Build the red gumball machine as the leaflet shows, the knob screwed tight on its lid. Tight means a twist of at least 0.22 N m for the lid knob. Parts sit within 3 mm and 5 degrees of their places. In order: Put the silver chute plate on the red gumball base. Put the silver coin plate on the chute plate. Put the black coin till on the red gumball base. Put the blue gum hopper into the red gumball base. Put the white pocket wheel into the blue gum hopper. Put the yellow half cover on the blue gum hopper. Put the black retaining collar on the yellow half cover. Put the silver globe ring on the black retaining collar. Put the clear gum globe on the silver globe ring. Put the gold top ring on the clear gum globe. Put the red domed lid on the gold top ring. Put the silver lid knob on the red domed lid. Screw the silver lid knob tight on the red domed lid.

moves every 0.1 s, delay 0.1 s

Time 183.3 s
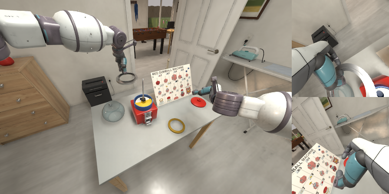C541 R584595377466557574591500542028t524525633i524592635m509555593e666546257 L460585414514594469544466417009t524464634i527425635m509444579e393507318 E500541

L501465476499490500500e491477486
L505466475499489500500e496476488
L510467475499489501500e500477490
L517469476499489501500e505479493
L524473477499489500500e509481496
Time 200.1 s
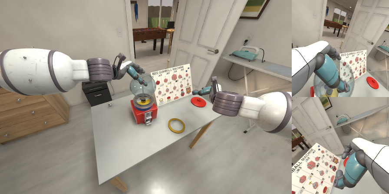C542 R584595377466557574591500542028t524525633i524592635m509555593e666546257 L496577380574564519516510402098t521501654i529390656m506376655e356532295 E500541

L500515499t500489501e501510502
Lt500490501i501500500m501509500e500501500
Lt500491501
Li500499500
Lt500492501i500498500
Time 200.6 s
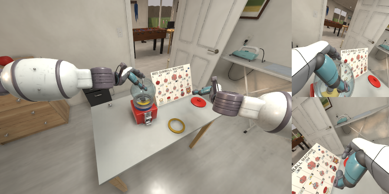C541 R584595377466557574591500542028t524525633i524592635m509555593e665546257 L496581380574564519516510402098t521501654i530390656m506376654e356534295 E500541

hold
L500500500501500500500i500499500
L500503497504500501500t500490501i500501500m501511501
L501506494507500501500t500489501i500502500
L501507495
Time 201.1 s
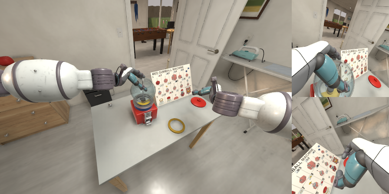C542 R584595377466557574591500542028t524525633i524592635m509555593e665546257 L496582379574564521516514402098t521501654i530389656m506376655e356537295 E500541

L500506497502500500500
L500503498t500490501
L501502496
L501500496
L500500497499500500500
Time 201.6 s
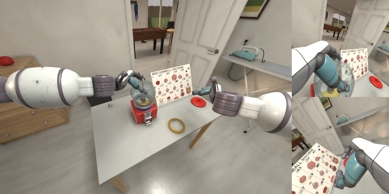C542 R584595377466557574591500542028t524525633i524592635m509555593e665546256 L496585377574563524516517403098t521501654i530390656m506376655e355540294 E500541

L499501503496500500500t500491501i500499500
L499502508493500499500
L499503508
L499502504
L499501502t501489501i500501500m500511500
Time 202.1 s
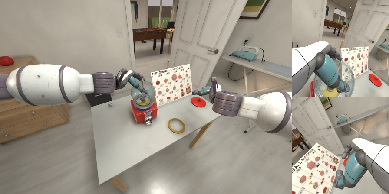C542 R584595377466557574591500542028t524525633i524592635m509555593e665546256 L496586379574564519516510402098t521501654i530389656m506376655e356538295 E500541

L499500502
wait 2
Lt500491501m501509500
Lt500492501i500499500m501508500
Li500498500
Lt499493501m501510501
Lt499495501i500499500m500507501
Lt500498500i500501500m500502500
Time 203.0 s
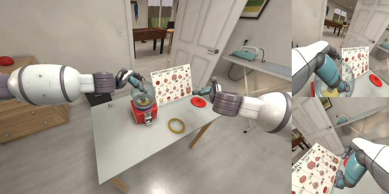C542 R584595377466557574591500542028t524525633i524592635m509555593e665546257 L496586380574564519517511402100t522502653i530389656m506376655e356538296 E500541

Lt500499500m500499500
Lt501500500i500500501m500499500
Li500499500m500499500
Lt500501500i500498500m500499500
Lt500503501i500497500m500497500
Lt500508499i500493500m500493499
Lt500507499i500488499
Li500489498m500497499
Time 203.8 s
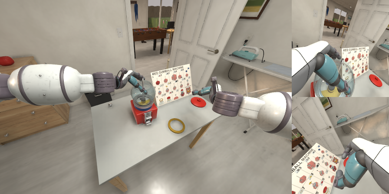C542 R584595377466557574591500542028t524525633i524592635m509555593e665546257 L495586380574564519517511402115t522510653i530380656m506369654e356538296 E500541

L499499500t499502499i500492498e500495500
L494493499t500503499i500494498m500499499
L489486497t500503499m500499500
L486481496m500500501
L487483496m500501501
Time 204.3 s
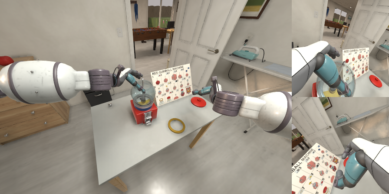C542 R584595377466557574591500542028t524525633i524592635m509555593e666546256 L492580379574564520517511402119t522513652i530370653m505368654e353534292 E500541

L491489498
hold
hold
hold
hold
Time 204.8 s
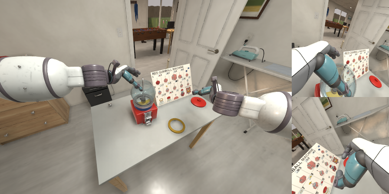C542 R584595377466557574591500542028t524525633i524592635m509555593e665546256 L489578379574564519517511402119t522514652i530370653m505369654e352532290 E500541

Rt500495506i499509503m499501506
Rt500477515i500527505m498515527
Rt499456513i503547502m497557546
Rt497442496i505555493m498588536
Rt496452484i506537492m499584514
Rt495472483i504521492
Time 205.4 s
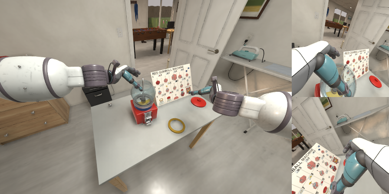C542 R584595377466557574591500542119t522466641i528651634m506634640e666546256 L489578379574564519517511402119t522514652i530370653m505369654e352532290 E500541

Rt499490490i502508496m500523493
Rt501497496m500512495
hold
R499501499t501501500i500499501m500500501 L499499499500499500500
R493506493500497499500t500505504i500495505m500494506 L490493497499495499500e494496492
